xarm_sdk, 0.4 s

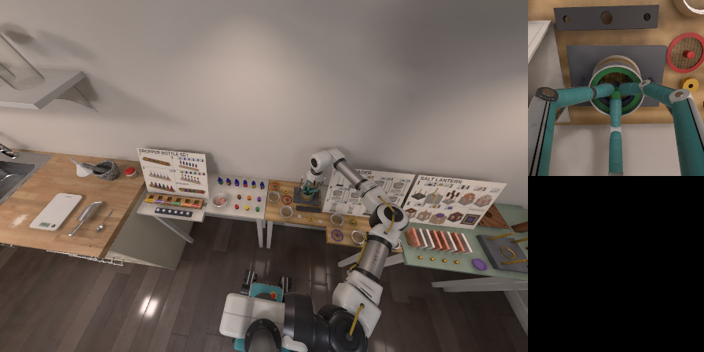R 646 -175 944, 0 -1 -100, 49 87 0, 7, tips 0 -9 199, 8 5 199, -9 5 199. Base. Camera 73 4 1884, 56 9 -82, 16 -99 0
arm.set_servo_cartesian([646.5, -175.1, 943.5, -179.8, 0.3, 150.5])
arm.set_gripper_position(35)
arm.move_thumb(0.0, -9.4, 198.7)
arm.move_index(8.2, 5.4, 198.9)
arm.move_middle(-9.5, 5.0, 199.1)
base.move(0.0, 0.0, 0.0)

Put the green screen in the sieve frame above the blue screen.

arm.set_servo_cartesian([646.6, -175.2, 940.3, -179.8, 0.3, 150.5])
arm.set_gripper_position(66)
arm.move_thumb(0.0, -12.8, 198.9)
arm.move_index(11.7, 6.8, 198.6)
arm.move_middle(-12.1, 7.0, 199.0)
base.move(0.0, 0.1, 0.0)
